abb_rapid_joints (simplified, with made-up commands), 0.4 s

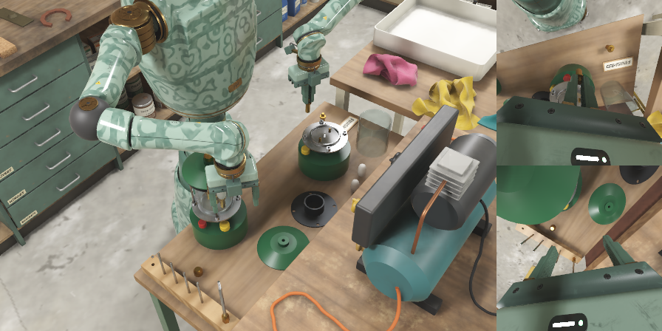R joints 90 63 -93 100 -124 100 -134, 461 -359 247, 0 1 -100, 65 76 0, 85. L joints 92 34 -112 126 99 -87 93, 330 121 185, 0 0 -100, 45 90 0, 8. Torso joints 388. Base. Camera 1049 -919 1209, -48 50 -72, 77 64 -6
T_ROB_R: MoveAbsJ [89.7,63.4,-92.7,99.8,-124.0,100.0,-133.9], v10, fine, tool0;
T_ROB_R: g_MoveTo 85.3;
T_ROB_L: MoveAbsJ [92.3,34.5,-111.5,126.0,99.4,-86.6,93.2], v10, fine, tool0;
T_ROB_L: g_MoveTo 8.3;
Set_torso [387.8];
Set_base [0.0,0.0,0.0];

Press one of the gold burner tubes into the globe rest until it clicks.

T_ROB_L: MoveAbsJ [95.5,23.4,-104.3,107.4,113.1,-91.1,64.9], v300, fine, tool0;
T_ROB_L: g_MoveTo 0.4;
Set_base [0.1,-0.1,0.0];
